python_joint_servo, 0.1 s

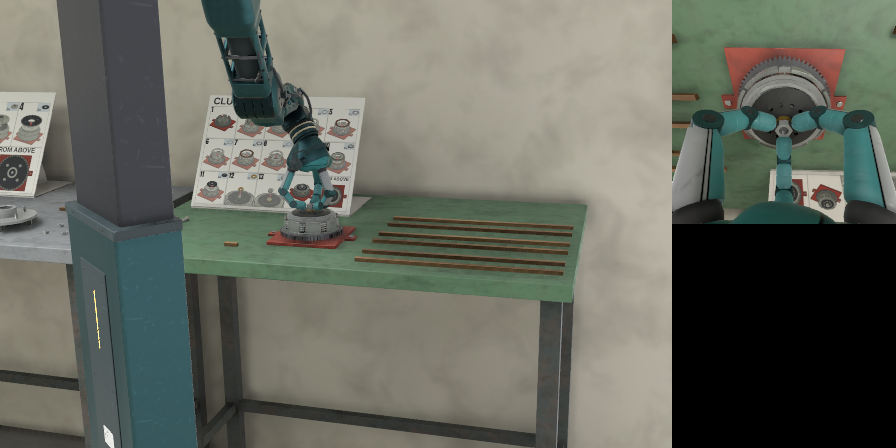R joints -48 33 54 -33 -111 -57, 409 286 914, 0 0 -100, -17 98 0, 21, tips 0 -19 136, 16 9 136, -16 9 136. Torso joints 824. Base. Camera -596 -1363 1404, 52 81 -26, 83 -55 -3
arm.servo_j([-0.844, 0.581, 0.939, -0.573, -1.941, -0.997])
arm.gripper.move(0.021)
arm.move_thumb(0.000, -0.019, 0.136)
arm.move_index(0.016, 0.009, 0.136)
arm.move_middle(-0.016, 0.009, 0.136)
torso.move(0.824)
base.move(0.000, 0.000, 0.000)

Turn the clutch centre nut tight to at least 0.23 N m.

arm.servo_j([-0.860, 0.535, 1.024, -0.635, -1.877, -1.165])
arm.gripper.move(0.023)
arm.move_index(0.017, 0.010, 0.137)
arm.move_middle(-0.017, 0.010, 0.137)
